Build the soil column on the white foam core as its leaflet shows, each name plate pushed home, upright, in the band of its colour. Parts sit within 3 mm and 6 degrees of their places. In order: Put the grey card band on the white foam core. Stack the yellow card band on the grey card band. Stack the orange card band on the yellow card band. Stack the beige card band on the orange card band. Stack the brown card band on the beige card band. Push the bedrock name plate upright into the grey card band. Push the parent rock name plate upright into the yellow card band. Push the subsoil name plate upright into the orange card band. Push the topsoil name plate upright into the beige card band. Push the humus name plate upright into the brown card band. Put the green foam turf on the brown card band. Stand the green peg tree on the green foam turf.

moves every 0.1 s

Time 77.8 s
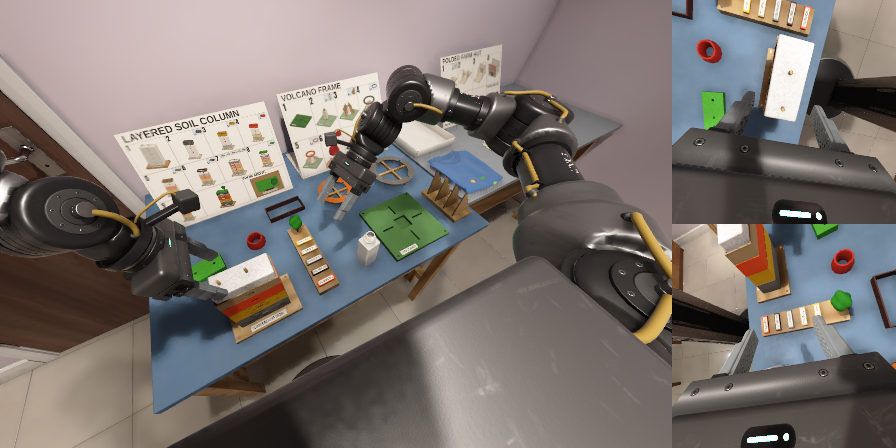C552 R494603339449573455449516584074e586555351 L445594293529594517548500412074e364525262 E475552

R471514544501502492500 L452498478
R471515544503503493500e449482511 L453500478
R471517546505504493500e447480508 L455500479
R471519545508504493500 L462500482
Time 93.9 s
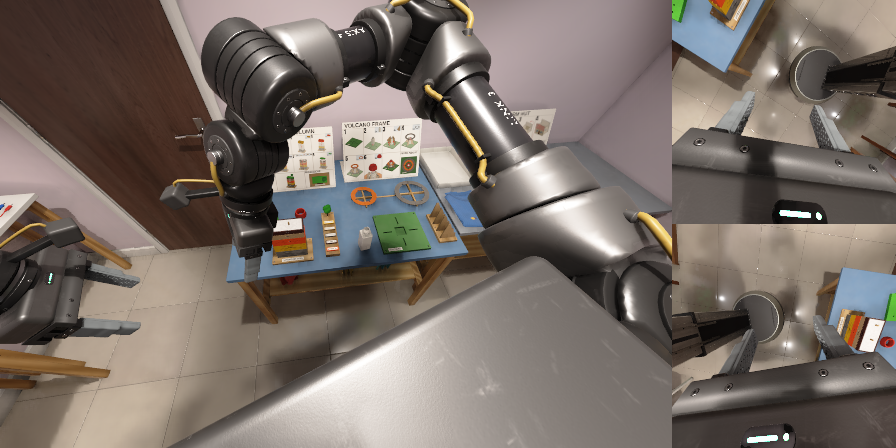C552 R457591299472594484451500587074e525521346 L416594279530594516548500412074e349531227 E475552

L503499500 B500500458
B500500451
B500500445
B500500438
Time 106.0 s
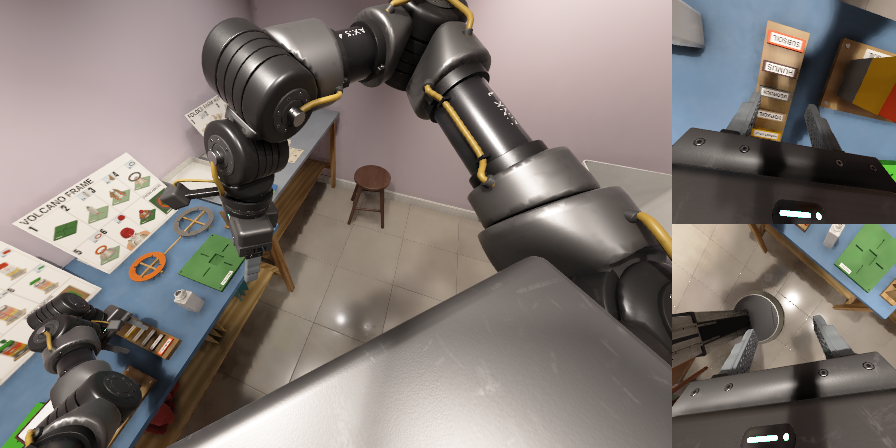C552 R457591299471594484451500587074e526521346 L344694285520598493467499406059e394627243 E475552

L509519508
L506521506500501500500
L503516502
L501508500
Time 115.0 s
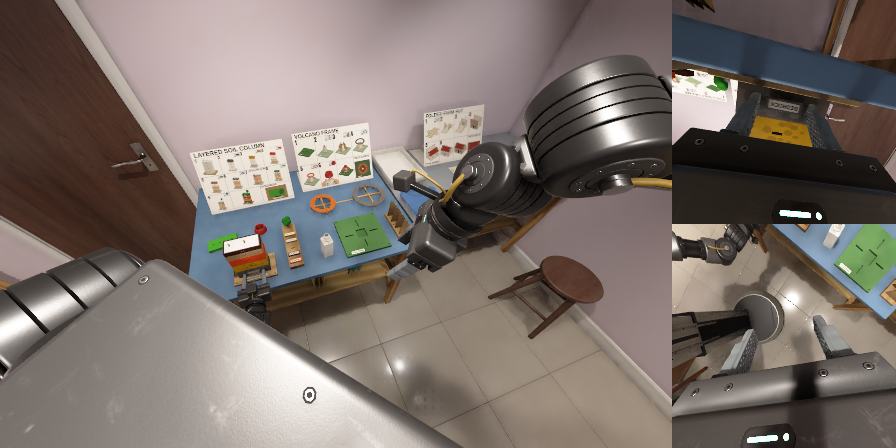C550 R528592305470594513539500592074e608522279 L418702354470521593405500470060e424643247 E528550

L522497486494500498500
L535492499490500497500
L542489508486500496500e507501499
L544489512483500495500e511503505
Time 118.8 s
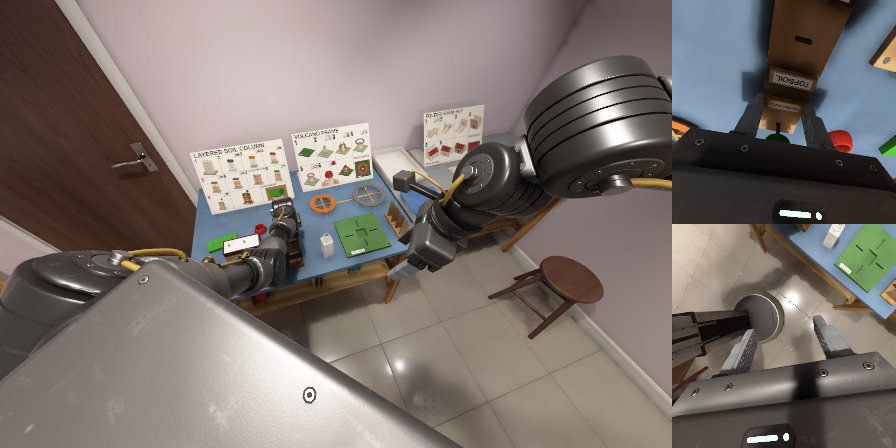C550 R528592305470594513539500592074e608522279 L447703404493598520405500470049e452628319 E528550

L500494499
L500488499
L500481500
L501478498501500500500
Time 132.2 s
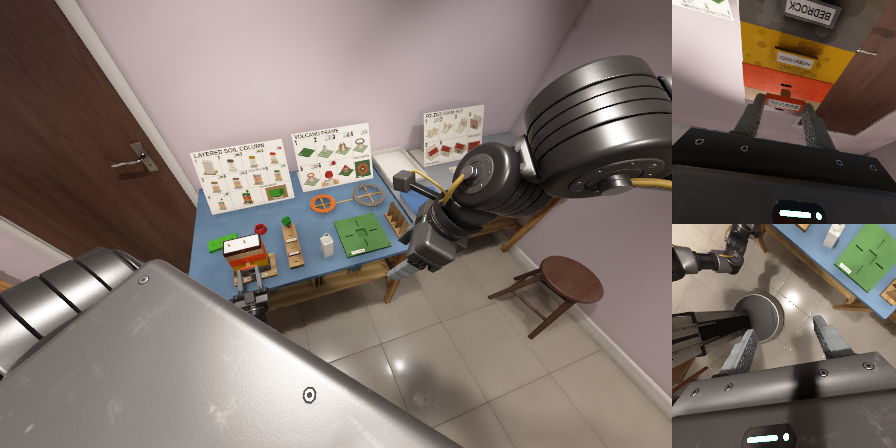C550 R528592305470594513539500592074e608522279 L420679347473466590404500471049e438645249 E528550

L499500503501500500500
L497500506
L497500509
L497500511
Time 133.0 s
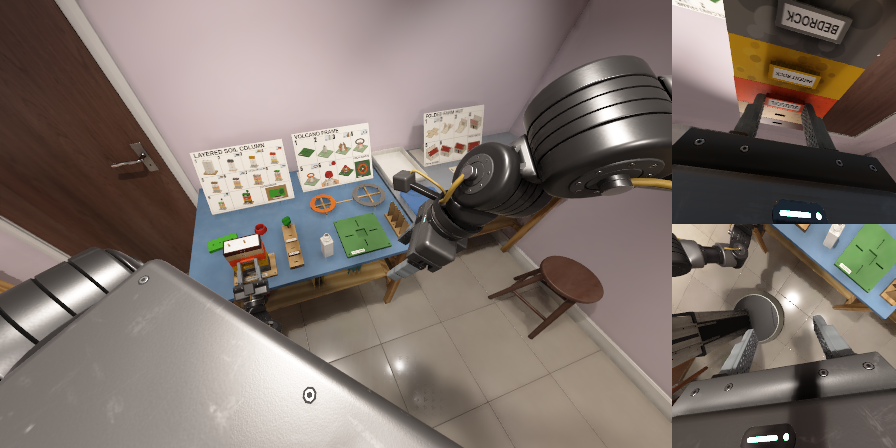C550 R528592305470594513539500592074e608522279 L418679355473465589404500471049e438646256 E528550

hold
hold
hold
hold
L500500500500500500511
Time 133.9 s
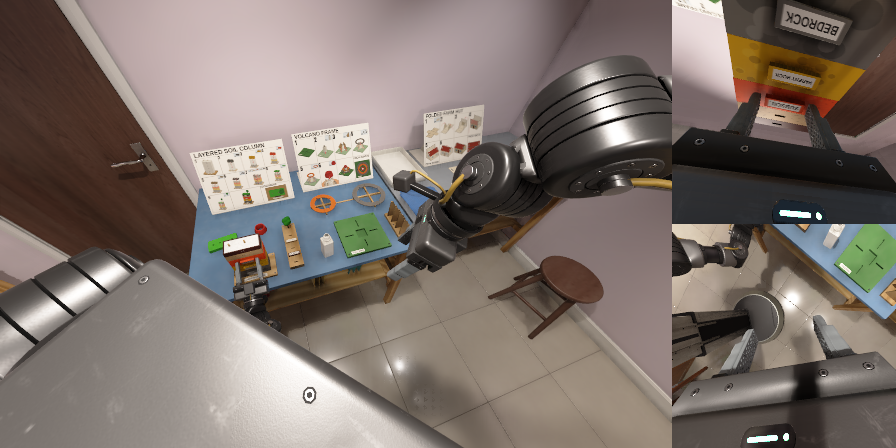C550 R528592305470594513539500592074e608522279 L418679355473465590404500471060e438646256 E528550

hold
hold
L503500490
L507500482499500500500
L518502486494500498500
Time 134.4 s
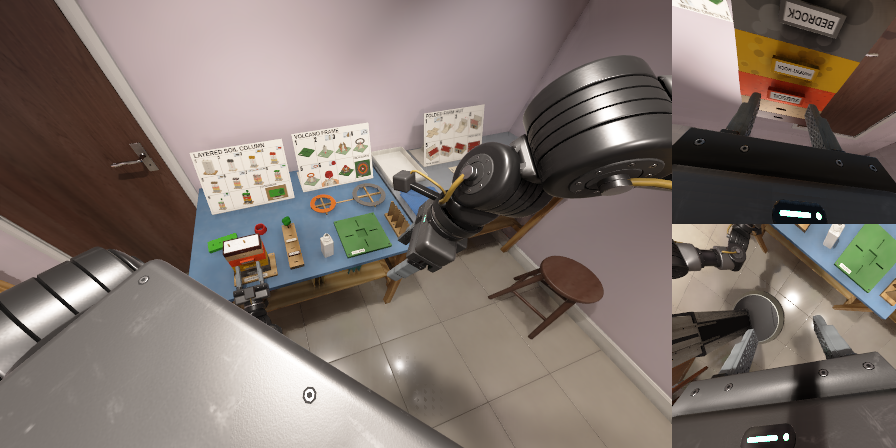C550 R528592305470594513539500592074e608522279 L420679350472467590404500471060e438646252 E528550

L528504498488500496500
L535506504483500495500e490496481
L535507506481500495500e491497485
L533507508481500494500e495498489
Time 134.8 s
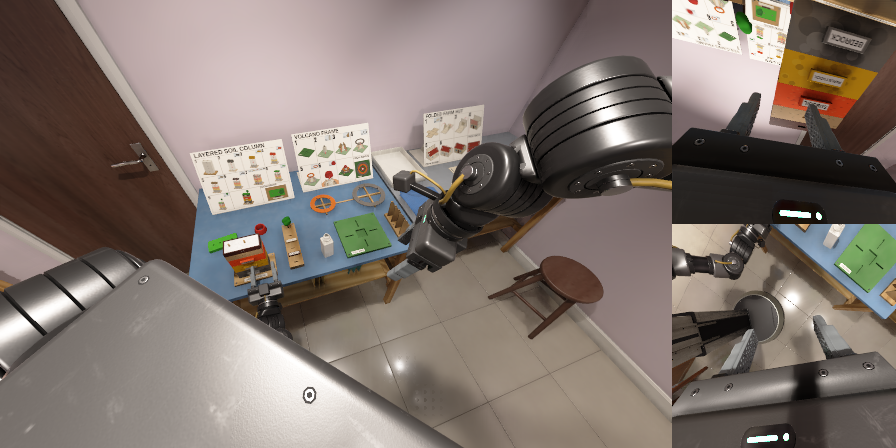C550 R528592305470594513539500592074e608522279 L433681352470491595405500470060e435644245 E528550

L531506509481500494500
L528506510480500494500
L525506511480500494500
L522506513481500494500
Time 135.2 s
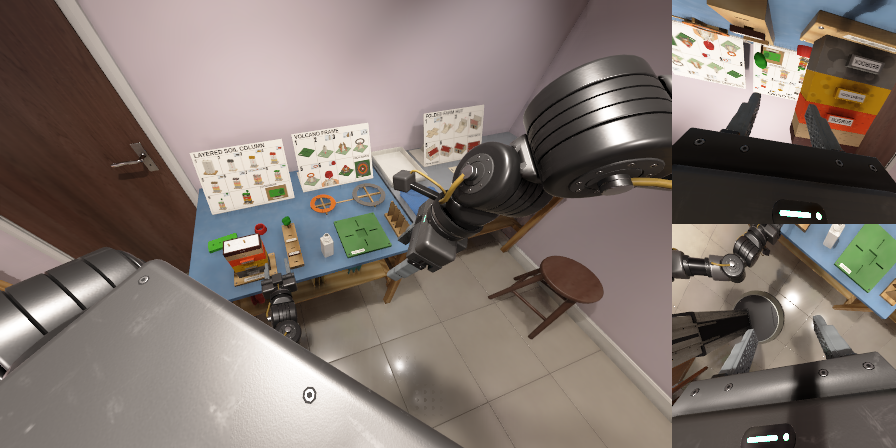C550 R528592305470594513539500592074e608522279 L444684357470519593405500470060e436644243 E528550

L519506515481500494500
L516507516481500493500
L513506517480500493500
L511506518480500494500
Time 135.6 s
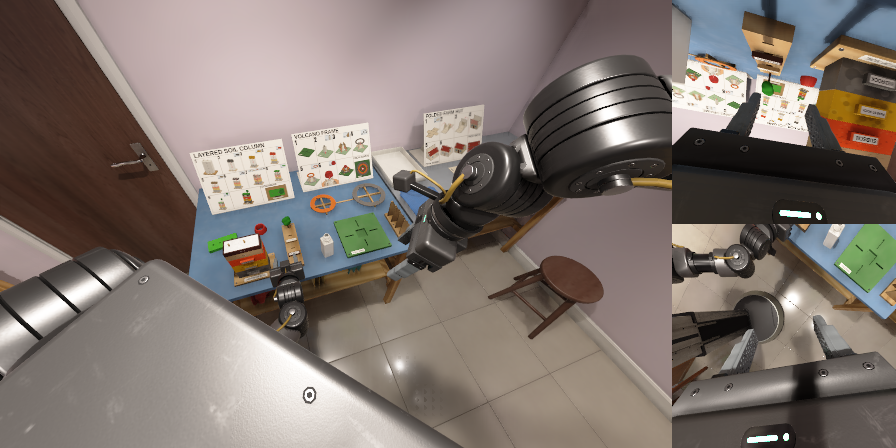C550 R528592305470594513539500592074e608522279 L451686363473546584405500470060e440645248 E528550

L509506519480500494500
L506507520481500494500
L504507521481500494500
L502508523480500494500
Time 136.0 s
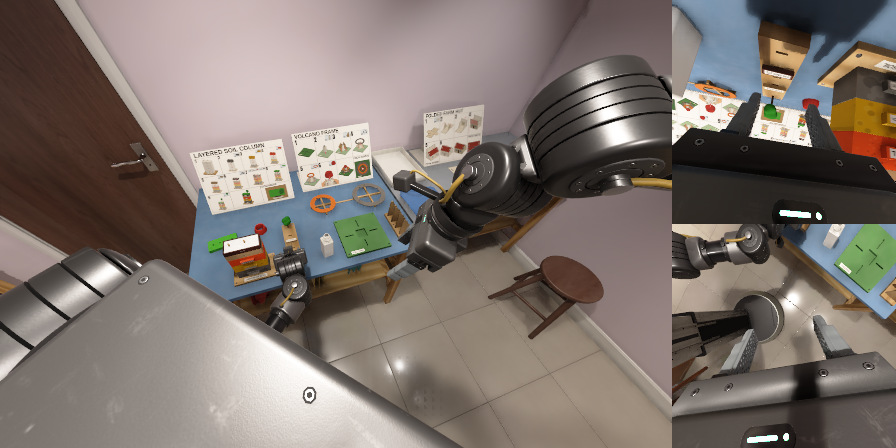C550 R528592305470594513539500592074e608522279 L453689372478569569405500470060e445647261 E528550

L501508525480500493500
L498508526480500494500
L496508527480500494500
L495509528480500494500
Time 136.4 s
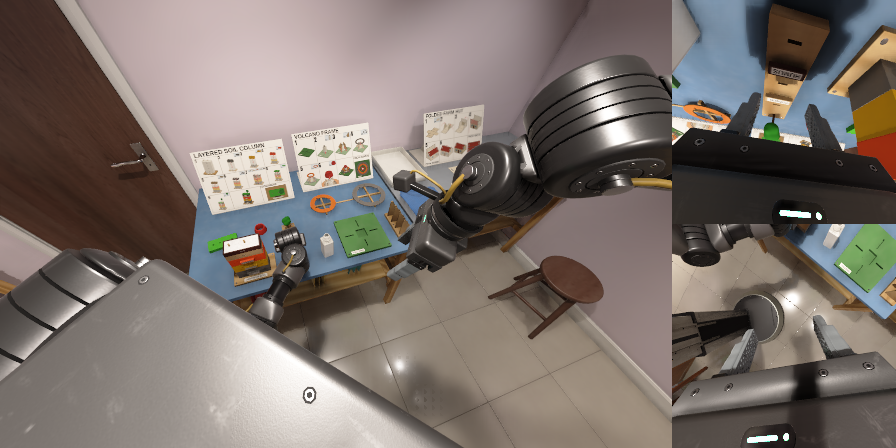C550 R528592305470594513539500592074e608522279 L452693383485587546405500470060e449645281 E528550

L494509529481499494500
L493510529481499494500
L492512528483500494500
L495518519488500496500
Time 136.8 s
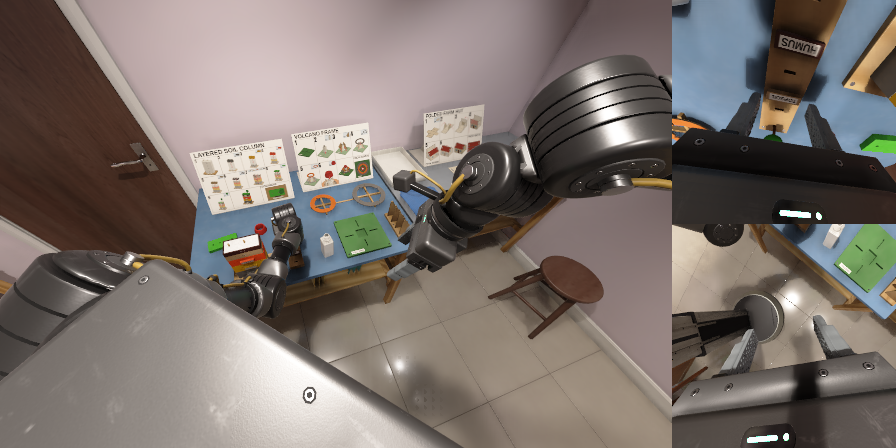C550 R528592305470594513539500592074e608522279 L449698394492597523405500470060e453637305 E528550

L498521508494500498500
L499515502
hold
hold
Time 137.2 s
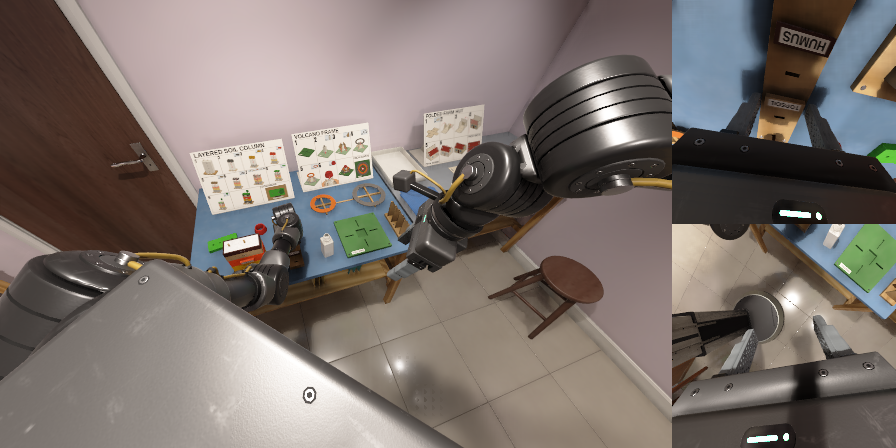C550 R528592305470594513539500592074e608522279 L449703396493598520405500470060e454633311 E528550

L500500499
hold
hold
L500499500500500500497
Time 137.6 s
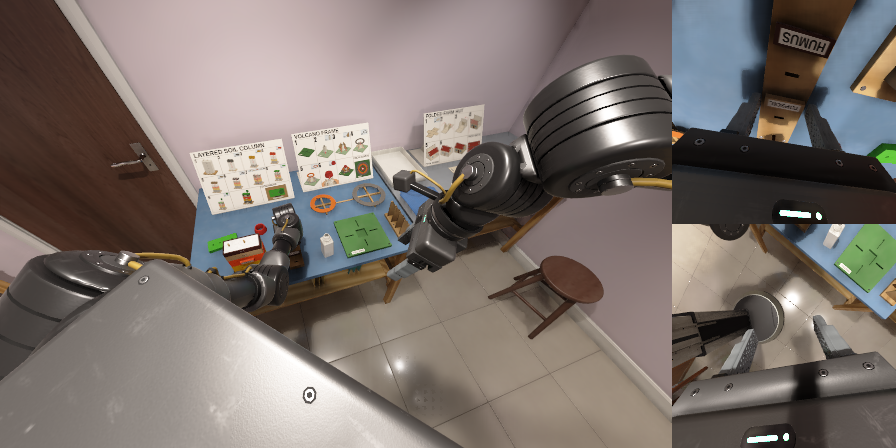C550 R528592305470594513539500592074e608522279 L449703396493598520405500470060e454634310 E528550

L500499499500500500496
hold
L500500500
L500500501500500500497
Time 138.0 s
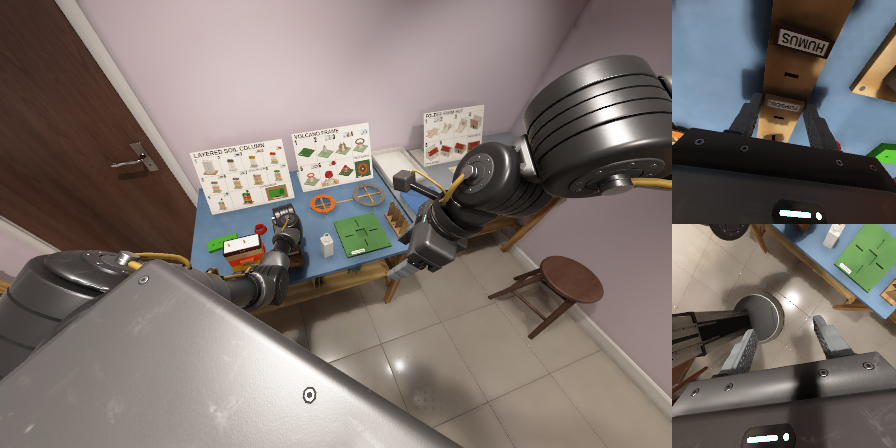C550 R528592305470594513539500592074e608522279 L449703396493598520405500470053e454634310 E528550

hold
L500500500500500500497
hold
L500500499500500500497
hold
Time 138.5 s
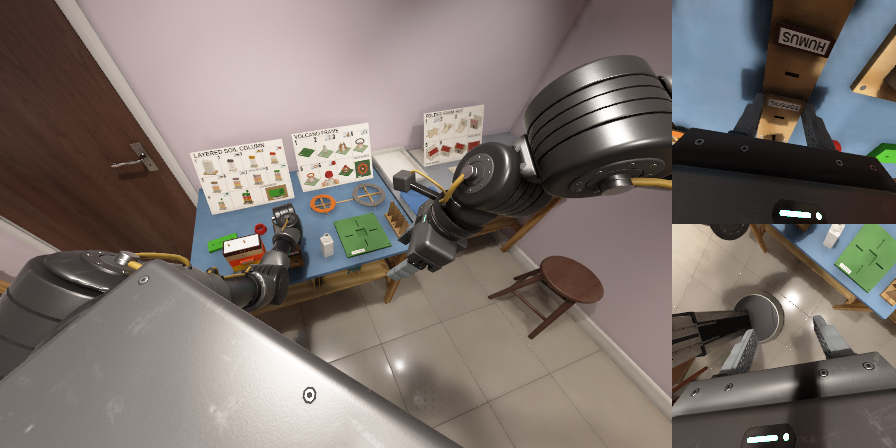C550 R528592305470594513539500592074e608522279 L449703396493598520405500470049e454634311 E528550

hold
L500500500500500500496
L501500500500500500509
hold
L500500500500500500497
L500500500500500500496
L500500500500500500509
hold
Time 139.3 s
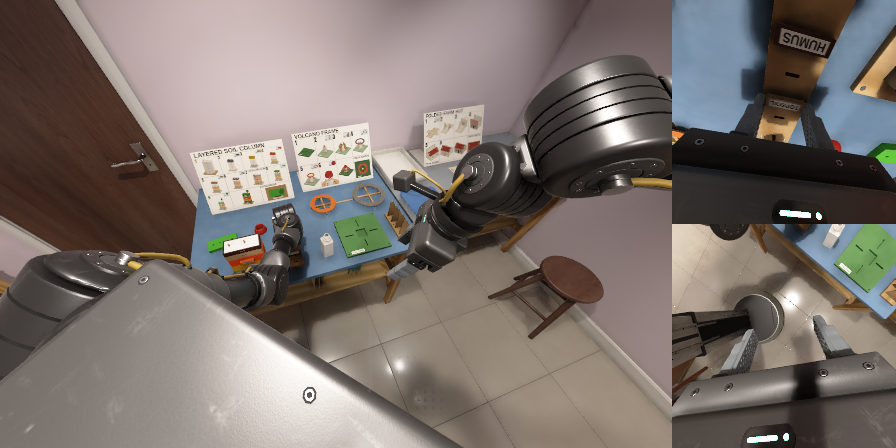C550 R528592305470594513539500592074e608522279 L449703396493598520405499470047e454634311 E528550

hold
L500494500500500500497
L500487500500500500509
L500481500
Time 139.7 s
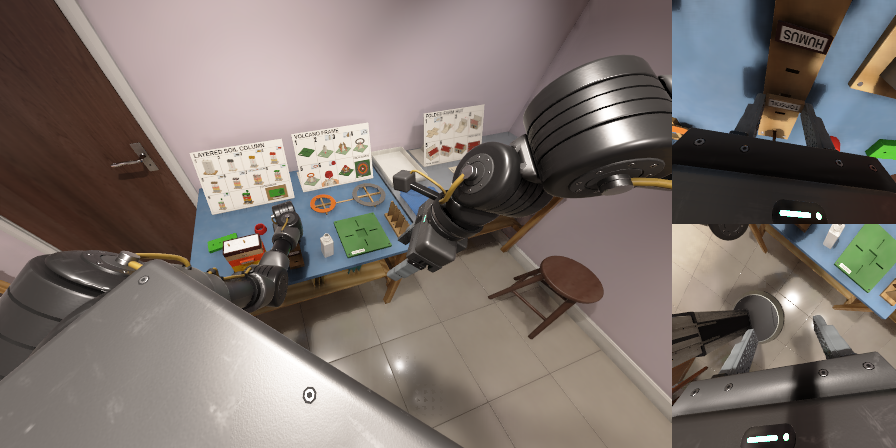C550 R528592305470594513539500592074e608522279 L449700396493598520405500470048e454634310 E528550

L500478498501500500500
L502481488506500502500
L506486477511500503500
L509488468515500505500
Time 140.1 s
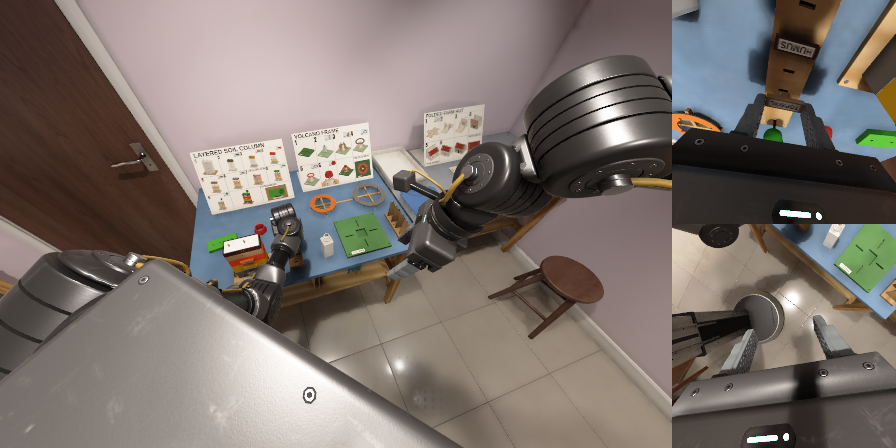C550 R528592305470594513539500592074e608522278 L450693391491596528405500470048e451639301 E528550

L508487467518500506500
L507488466519500506500
L506489468518500505500
L504490470518500505500
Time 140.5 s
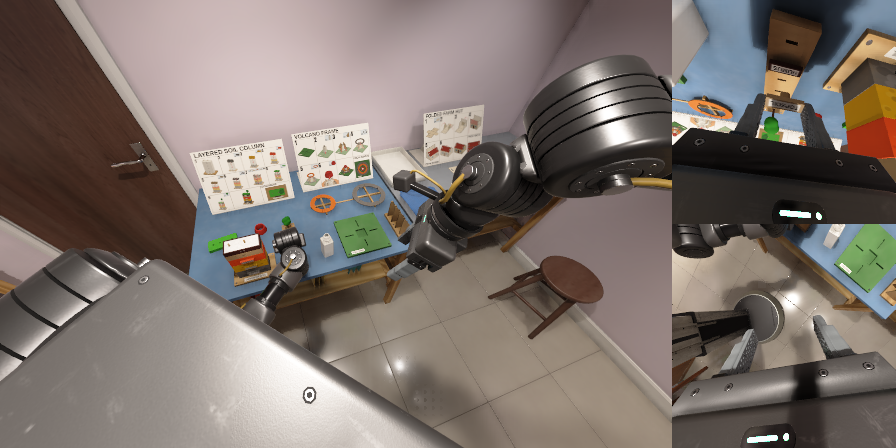C550 R528592305470594513539500592074e608522279 L453687377483583553405500470048e442645281 E528550

L502490473519500506500
L499490474519500506500
L497490475519500506500
L495490476519500506500
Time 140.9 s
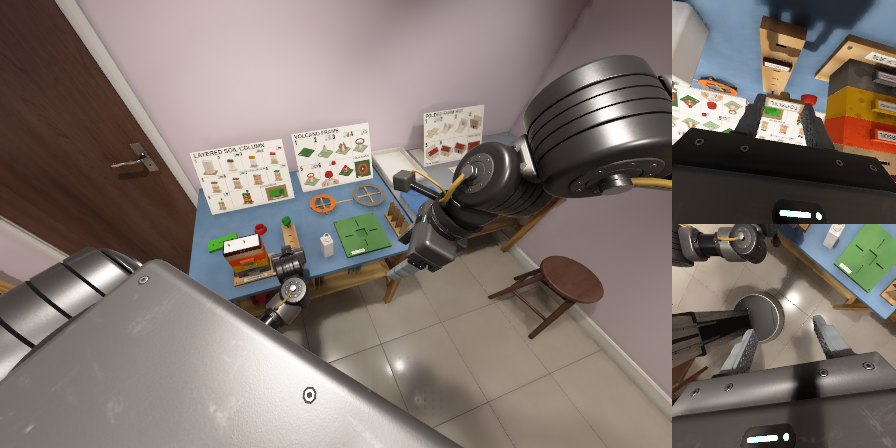C550 R528592305469594513539500592074e608522279 L453683366478565572405501470048e437646264 E528550

L493490478519500506500e485497466
L490491480519500507500e483496470
L487491482520500506500e483495474
L484491483520500506500e483494477
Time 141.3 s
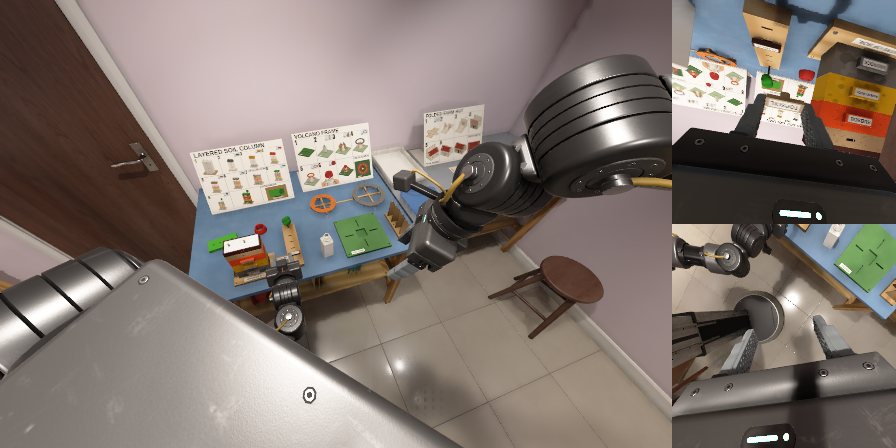C550 R528592305470594513539500592074e608522279 L448679358473542587405501470048e430645251 E528550

L482490484519500506500
L479490485519500506500
L476491486519500506500
L473491488519500506500
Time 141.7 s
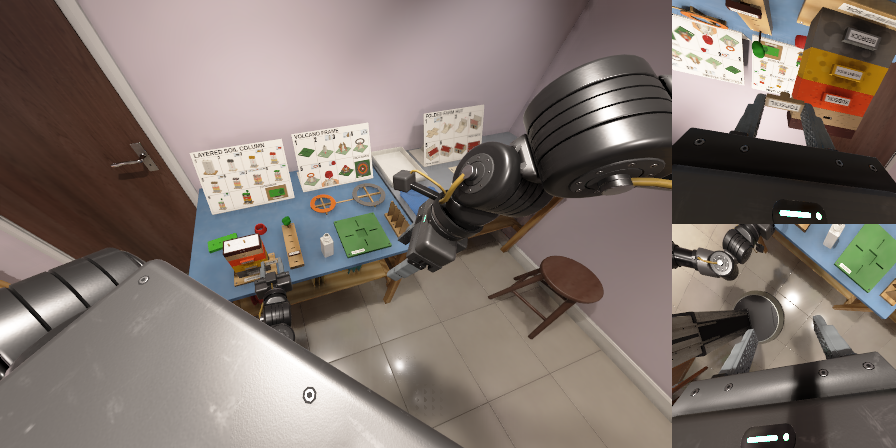C550 R528592305470594513539500592074e608522279 L441676353471518594405501470048e424642244 E528550

L470491490518500506500
L466491492518500506500
L464491492518500506500
L468492494516500505500
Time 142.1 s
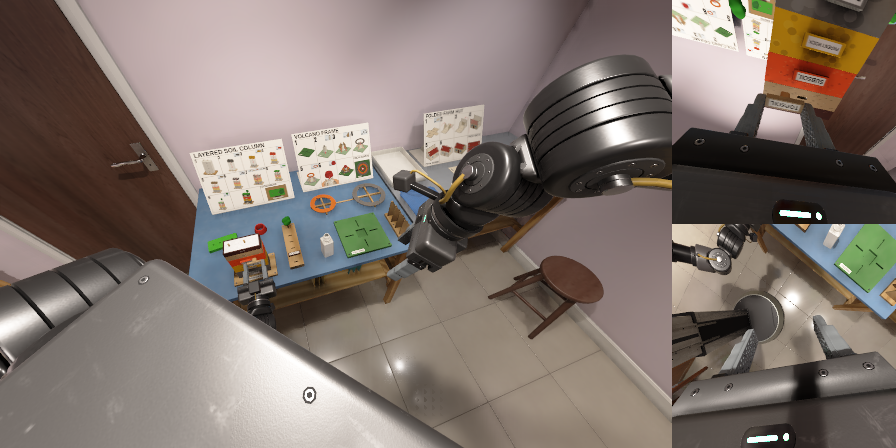C550 R528592305470594513539500592074e608522279 L426671348471488595404500470048e420641242 E528550

L473493496512500504500
L484495498507500502500
L494498499
hold
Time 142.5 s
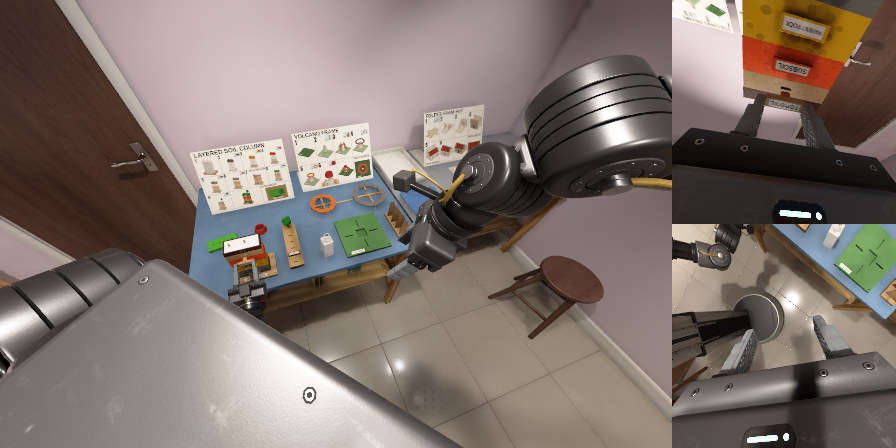C550 R528592305470594513539500592074e608522279 L420670348471479593404500471048e419641243 E528550

hold
L500500500
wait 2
L499500500
L499500500
hold
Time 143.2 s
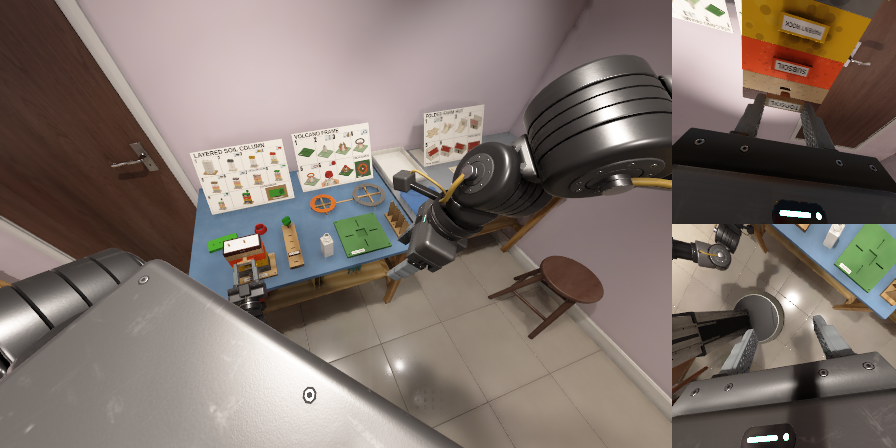C550 R528592305470594513539500592074e608522279 L420670348471479593404500471048e419641243 E528550

hold
L499500503
L498500506
L497500509
L497500510
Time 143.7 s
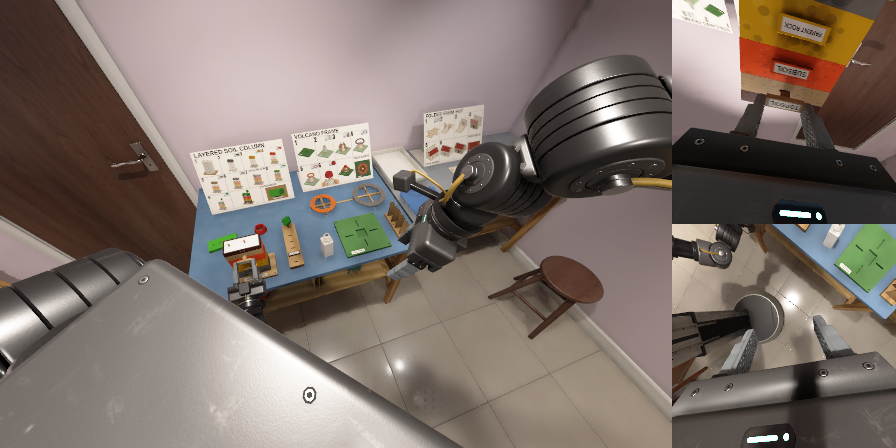C550 R528592305470594513539500592074e608522279 L419670350471479593404500471048e418641245 E528550

L496499514
L495499516
L496500512
hold
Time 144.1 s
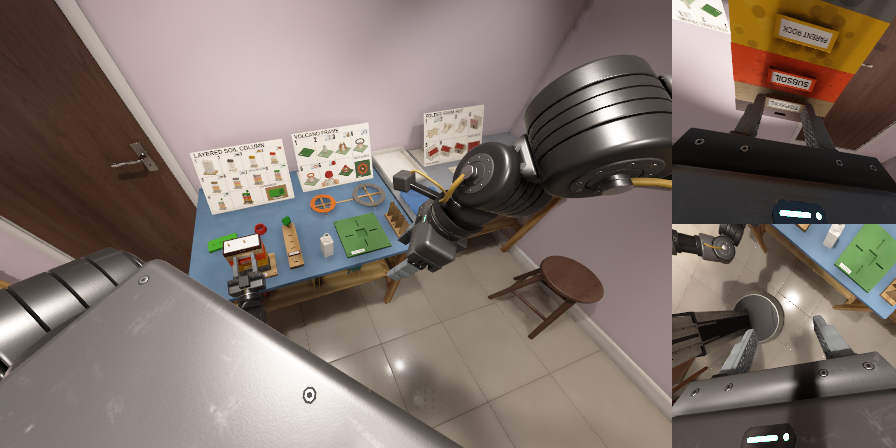C550 R528592305470594513539500592074e608522279 L417670355471479593404500471048e418642249 E528550

hold
hold
hold
L500500501500500500512
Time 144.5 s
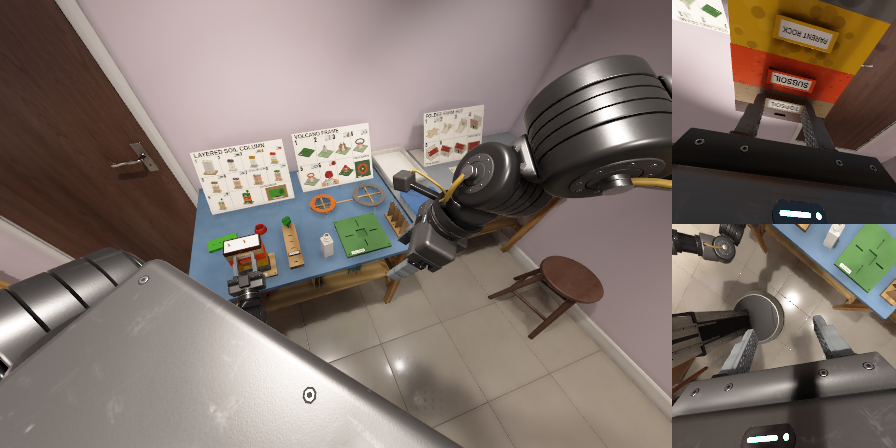C550 R528592305470594513539500592074e608522279 L417670355471479593404500471048e418642249 E528550

hold
hold
hold
hold
hold
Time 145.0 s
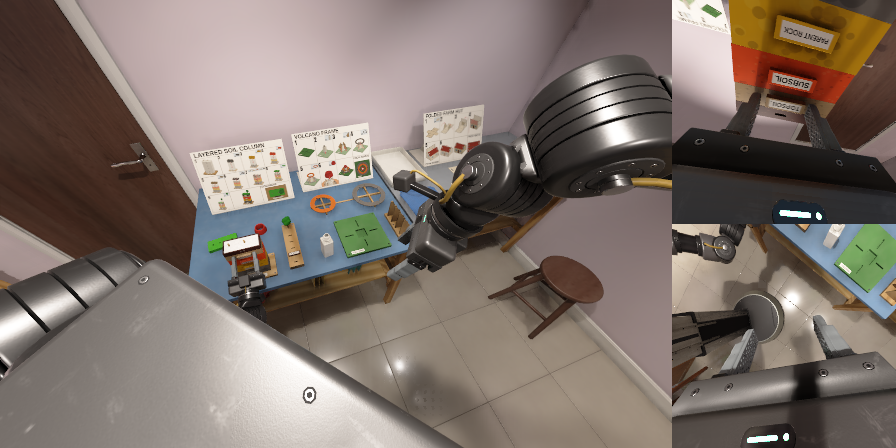C550 R528592305470594513539500592074e608522279 L417670355471479593404500470060e418642249 E528550

L503500490
L507501482499500500500
L518504486494500498500e499497488
L527508498488500496500
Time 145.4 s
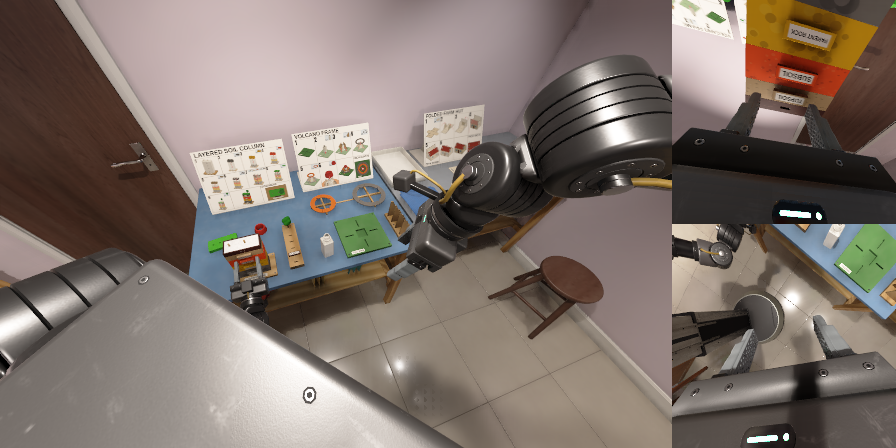C550 R528592305470594513539500592074e608522279 L423671351471485594404500470060e418641245 E528550

L534510506483500495500
L535512508481500494500
L533512510481500494500
L530512511481500494500
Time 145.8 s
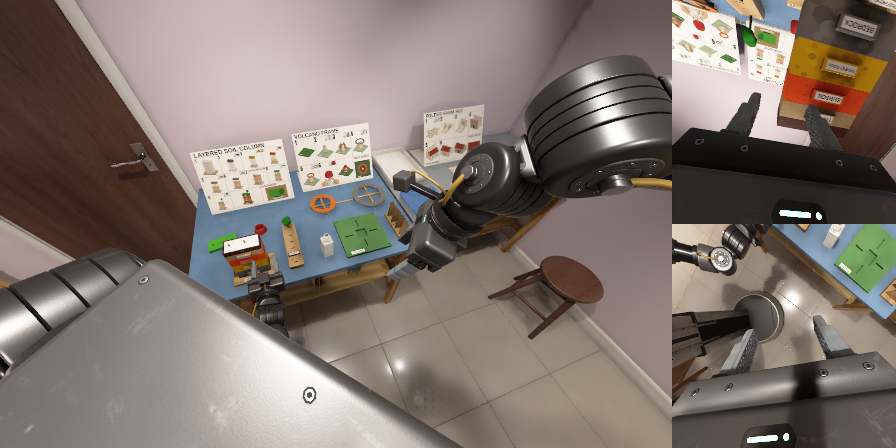C550 R528592305470594513539500592074e608522279 L436676354470512595405500470060e421642245 E528550

L527511512481500494500
L525511512480500494500
L522511514480500494500
L520511514481500494500
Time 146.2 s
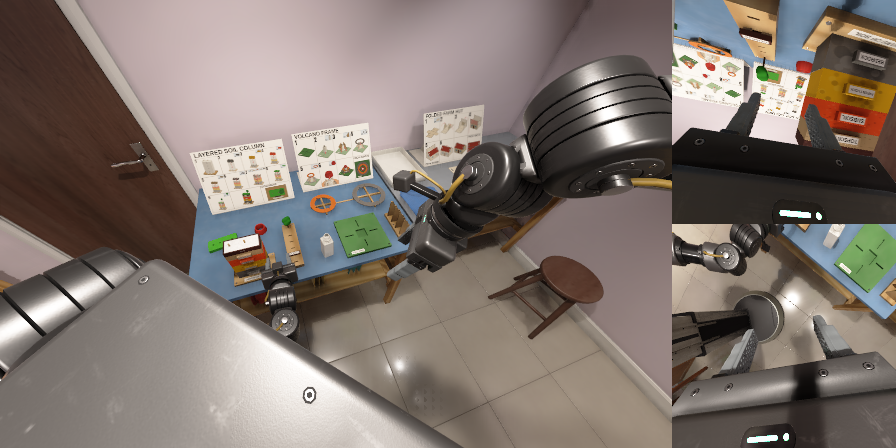C550 R528592305470594513539500592074e608522279 L446681360472540587405500470060e427644250 E528550

L517512515481500494500
L515512515480500494500
L513512517480500493500
L511513517480500493500e511502534
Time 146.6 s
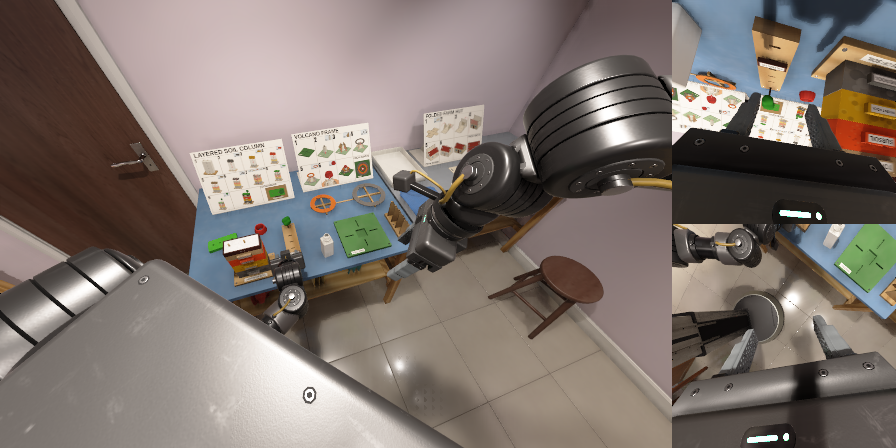C550 R528592305470594513539500592074e608522279 L452685366476562575405500470060e435646260 E528550

L508513517481500494500
L506513517481500494500
L504514516480500494500
L502515517480500494500
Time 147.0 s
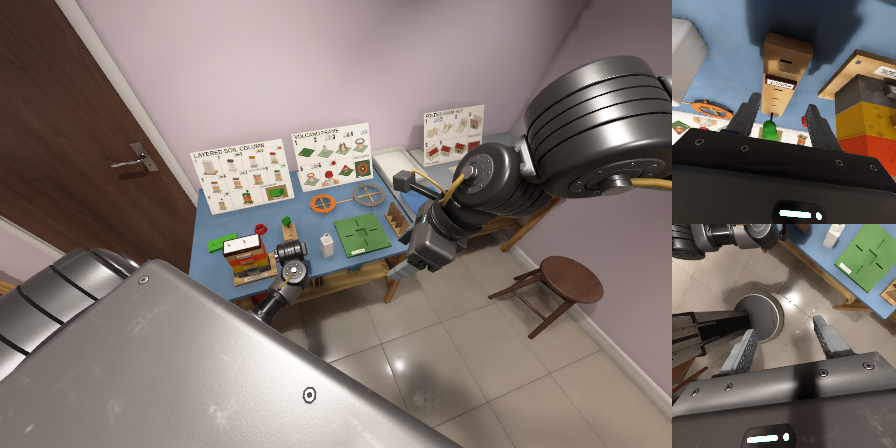C550 R528592305470594513539500592074e608522279 L454692373483584552405500470060e439646274 E528550

L500517517481500494500
L500519515482500494500
L500522510487500496500
L500523505494500498500
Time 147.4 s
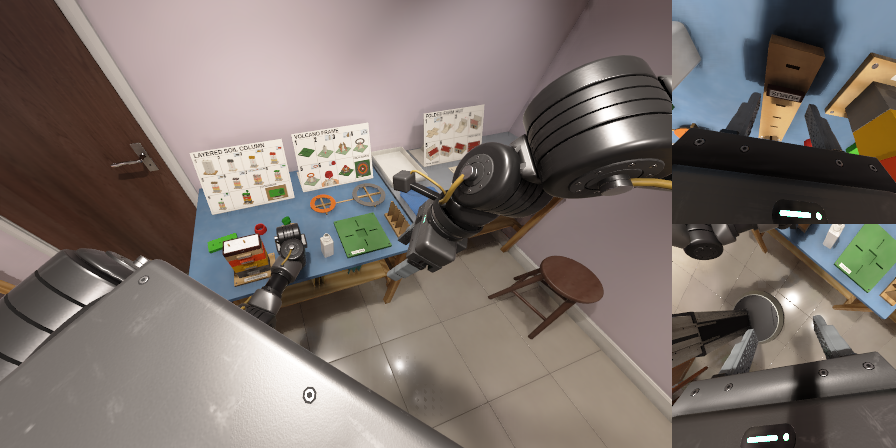C550 R528592305470594513539500592074e608522279 L454700379489594533405499470060e447644286 E528550

L500515500
L500505499
hold
hold
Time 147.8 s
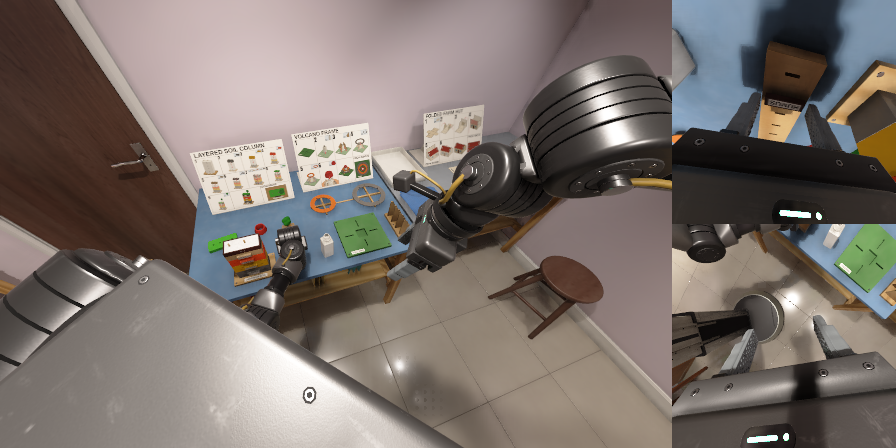C550 R528592305470594513539500592074e608522279 L454703379489594533405500470060e450644287 E528550

hold
L500500500500500500497
L500500500500500500496
hold
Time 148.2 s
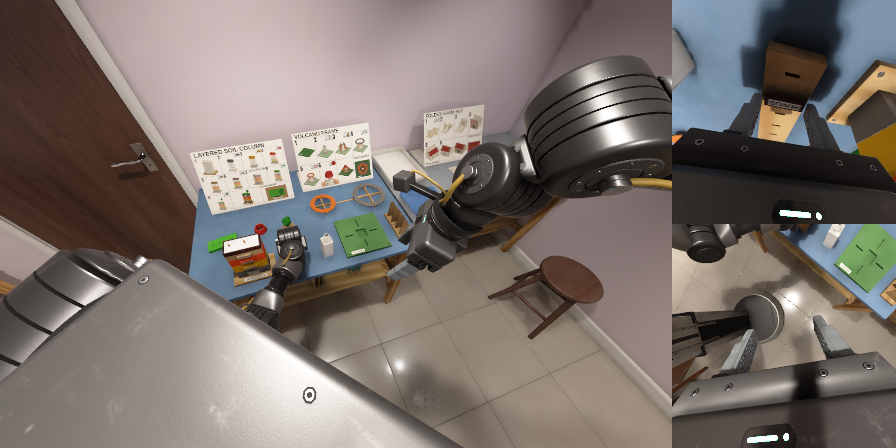C550 R528592305470594513539500592074e608522279 L454703379489594533405500470056e450644286 E528550

L500499500500500500497
hold
L500500500500500500497
hold
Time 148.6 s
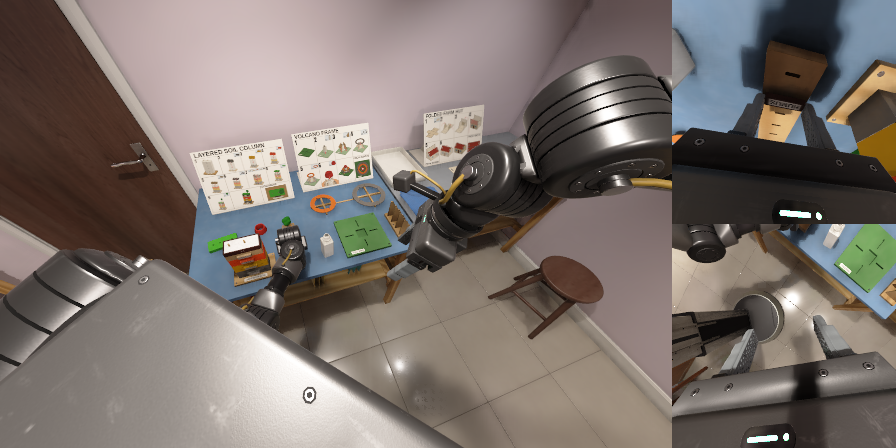C550 R528592305470594513539500592074e608522279 L454703379489594533405500470050e450644287 E528550

L500500500500500500497
hold
hold
L500500500500500500496
L500500500500500500509
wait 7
L501500499
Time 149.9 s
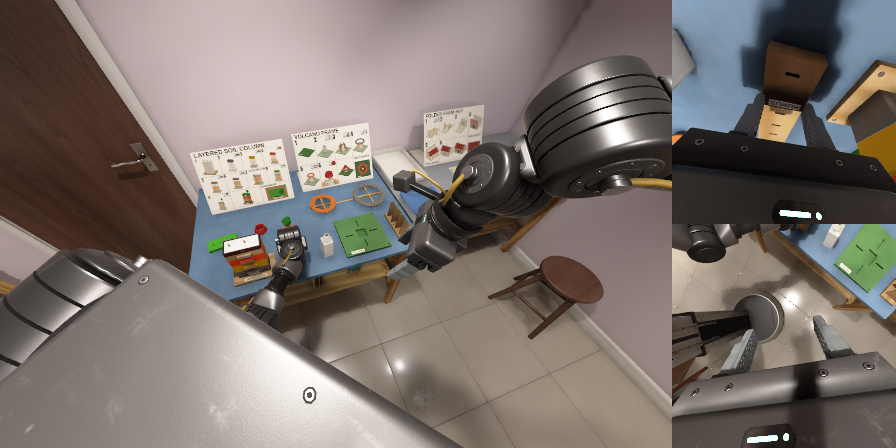C550 R528592305470594513539500592074e608522279 L454703379489594533405500470049e450644287 E528550

hold
hold
hold
L500494499
L500487499
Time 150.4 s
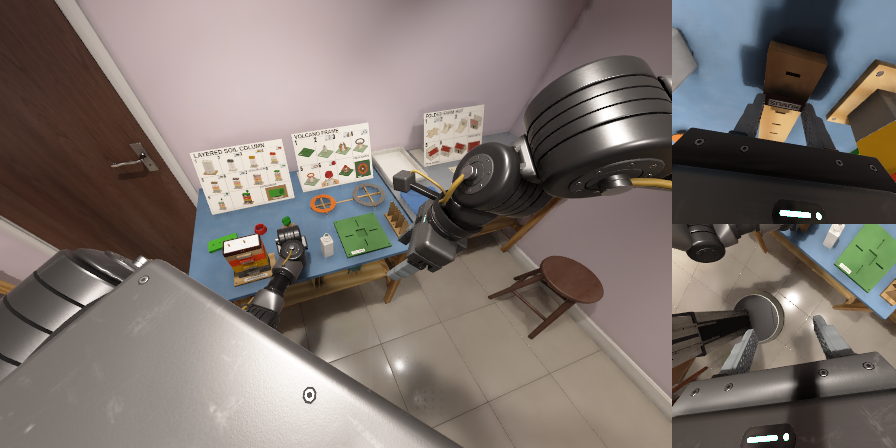C550 R528592305470594513539500592074e608522279 L455701378489594533405500470049e449644286 E528550

L500480500
L500478499
L502481493505504501500
L504486487509508502500
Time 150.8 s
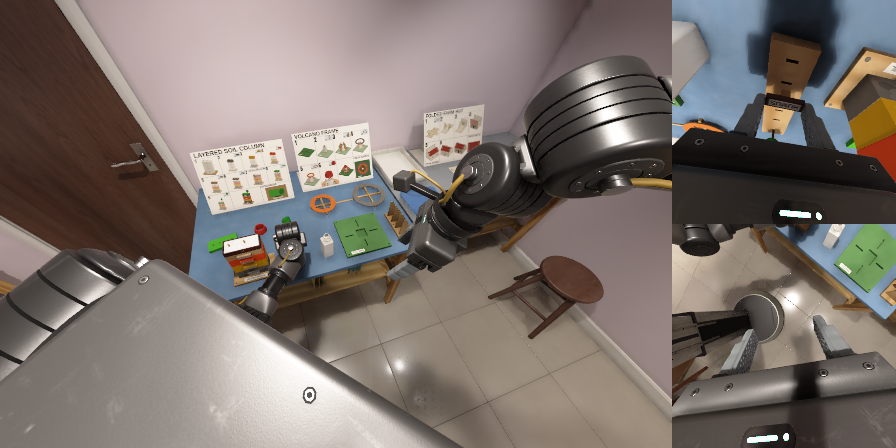C550 R528592305470594513539500592074e608522278 L455693377490592537404500473049e444644285 E528550

L507488481513511503500
L507487479515511503500
L508487478517511502500
L507487480517510502500
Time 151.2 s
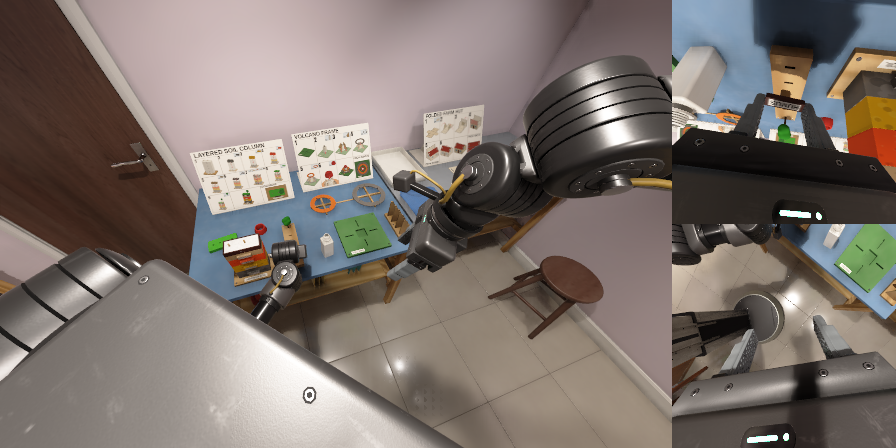C550 R528592305470594513539500592074e608522279 L458688369494582557401500488049e439646269 E528550

L506487481518509502500
L506487482518509501500
L505487483519508500500
L503488483519507500500
